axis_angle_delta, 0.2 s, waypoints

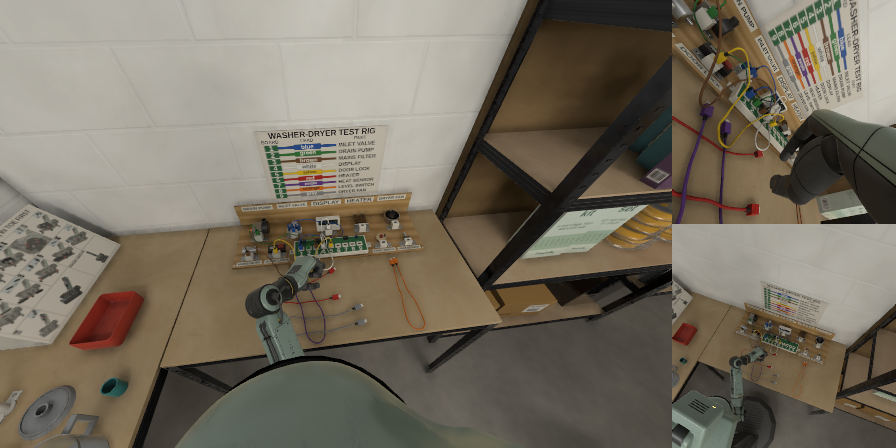R 524 -81 925, 4 -53 -85, 88 -39 28, 14, tips 19 33 148, 20 79 150, 8 52 90, -13 49 80. Base. Head -17 46. Camera 107 -24 1627, 67 -20 -72, -29 -96 0

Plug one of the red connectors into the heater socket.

position: -2.3 -2.2 -1.4; rotation: -0.49 0.67 0.56 16.8; gripper: 1.4; thumb: 0.0 0.0 0.0; index: 0.0 0.0 0.0; middle: 0.0 0.0 0.0; ring: 0.0 0.0 -0.1
base: 0.0 0.0 0.0
